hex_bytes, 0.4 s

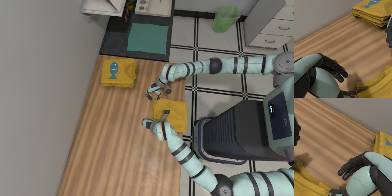R 39 814 309, 16 92 -36, -97 22 14, 29, tips 13 18 104, 18 60 105, 3 60 105. L 21 814 177, 25 92 31, 97 -22 -13, 29, tips 13 -19 104, 18 -60 105, 4 -60 105. Base. Camera 901, 0 93 36, 100 0 0

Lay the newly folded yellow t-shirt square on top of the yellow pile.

7DC6EA7FF73280C7B363580378780080088F80080387D7FE7EE9078068DD7FE8506058018898017FF7767FF7FD7777FD800800800
